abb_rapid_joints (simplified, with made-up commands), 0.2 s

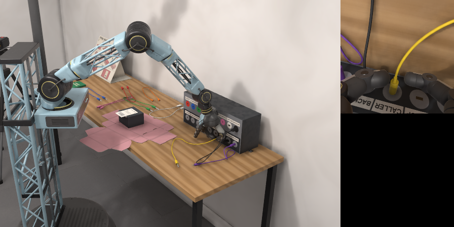R joints 10 54 19 90 -34 22 -104, 882 43 43, 31 4 -95, -65 74 -17, 21, tips 0 -23 158, 30 125 156, 0 21 160, -30 124 157. Torso joints 537. Base. Camera 612 -1929 1112, 1 91 -42, 100 -1 0
MoveAbsJ [10.4,54.3,18.8,90.0,-33.7,22.3,-104.1], v10, fine, tool0;
g_MoveTo 20.6;
Set_thumb [0.0,-23.0,158.1];
Set_index [30.3,125.1,156.4];
Set_middle [0.0,20.9,160.1];
Set_ring [-30.3,124.3,157.2];
Set_torso [536.8];
Set_base [0.0,0.0,0.0];

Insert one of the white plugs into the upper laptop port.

MoveAbsJ [10.7,53.6,19.1,90.6,-33.7,22.4,-104.2], v20, fine, tool0;
g_MoveTo 22.7;
Set_thumb [0.0,-25.0,158.1];
Set_index [30.3,125.2,156.3];
Set_middle [0.0,22.9,160.1];
Set_ring [-30.3,125.0,157.3];
